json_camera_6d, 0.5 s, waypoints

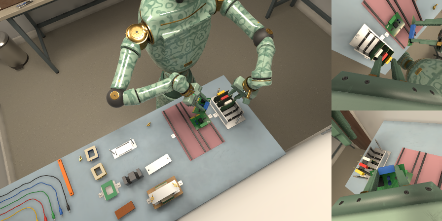R 201 -31 1118, 71 50 50, -43 87 -25, 43. L 338 -75 1081, -28 29 92, -81 -58 -6, 26. Base. Camera 1175, -7 -41 -91
{"right": {"position": [0.201, -0.031, 1.118], "rotation": [0.559, 0.032, -0.829, -0.428, 0.867, -0.255], "gripper": 0.043}, "left": {"position": [0.338, -0.075, 1.081], "rotation": [-0.517, 0.761, -0.392, -0.810, -0.583, -0.061], "gripper": 0.026}, "base": [0.000, 0.000, 0.000]}

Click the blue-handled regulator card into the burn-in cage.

{"right": {"position": [0.264, -0.047, 1.102], "rotation": [0.449, -0.242, -0.860, -0.193, 0.914, -0.358], "gripper": 0.033}, "left": {"position": [0.330, -0.070, 1.067], "rotation": [-0.227, 0.876, -0.425, -0.849, -0.392, -0.355], "gripper": 0.026}, "base": [0.000, 0.000, 0.000]}
